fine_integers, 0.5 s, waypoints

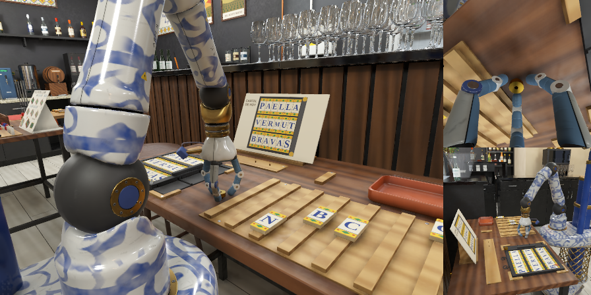R 391 128 4, 0 -1 -100, 86 50 0, 36, tips 0 -27 147, 23 13 146, -23 13 147. Base. Camera -63 -344 291, 68 69 -25, 70 -71 -4
39072,12752,351,15625,27211,-101,3637,0,-2663,14684,2258,1293,14641,-2260,1266,14675,0,0,0

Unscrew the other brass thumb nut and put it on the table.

40254,14056,4663,16731,26530,-88,3678,0,-2690,14679,2266,1259,14701,-2266,1283,14670,0,10,3
